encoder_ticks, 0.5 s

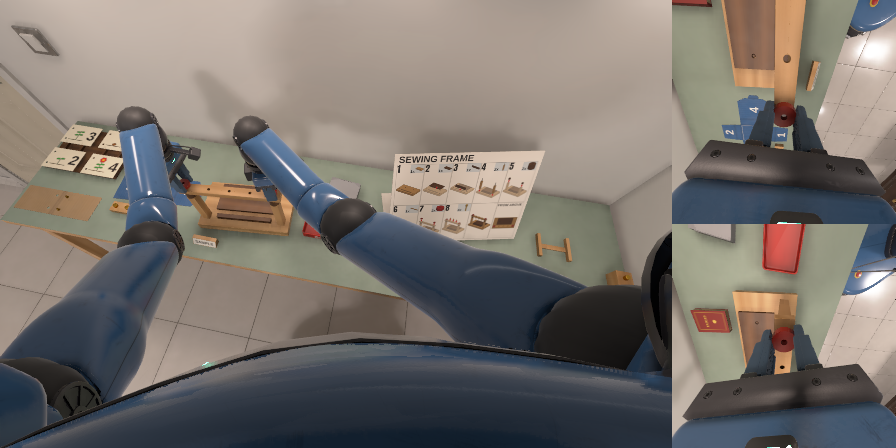R joints -33 47 43 0 -90 -57, 589 114 217, 0 -1 -100, -100 -1 0, 29. L joints 14 40 54 0 -95 55, 645 359 217, 0 -1 -100, -94 35 0, 29. Torso joints 840. Base. Camera 94 -7 946, 45 -5 -89, -12 -99 0
1672,2578,2535,2045,1029,1396,29,2212,2507,2667,2054,966,2676,29,840,0,0,2048

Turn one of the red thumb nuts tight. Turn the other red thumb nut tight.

1671,2575,2541,2043,1028,2126,19,2211,2508,2668,2053,965,1949,19,840,0,0,2048
